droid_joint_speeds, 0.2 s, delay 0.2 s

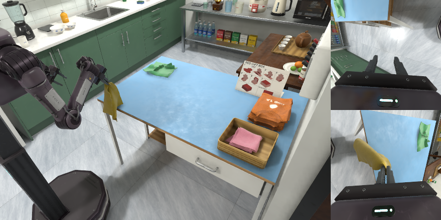R joints 7 12 -18 115 -52 -86 -17, 501 -111 1025, 53 0 -85, 85 0 53, 4. L joints -27 54 -9 134 -25 -58 -15, 394 236 980, 58 0 -82, -82 0 -58, 47. Torso joints 872. Base. Camera -196 -1137 1739, 60 49 -63, 60 -80 -6

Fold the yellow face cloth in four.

[0.31, 0.12, -0.26, -0.57, 0.23, 0.28, 0.03, 0.99, 0.00, 0.00, 0.00, 0.00, 0.00, 0.00, 0.00, 0.57, 0.000, 0.000, 0.000, 0.00]
